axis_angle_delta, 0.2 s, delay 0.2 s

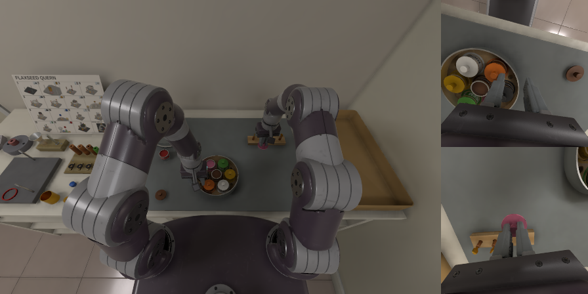R 511 -204 118, 1 0 -100, -10 100 -1, 13. L 315 96 110, -5 -1 -100, -4 100 -1, 38. Base. Head 0 55. Camera 15 0 791, 57 0 -82, 0 -100 0

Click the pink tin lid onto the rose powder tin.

right position: -2.8 9.5 0.0; rotation: 0.17 0.13 0.98 3.3; gripper: 0.0
left position: -1.1 10.1 -0.1; rotation: 0.09 0.75 0.65 3.3
base: 0.0 0.0 0.0
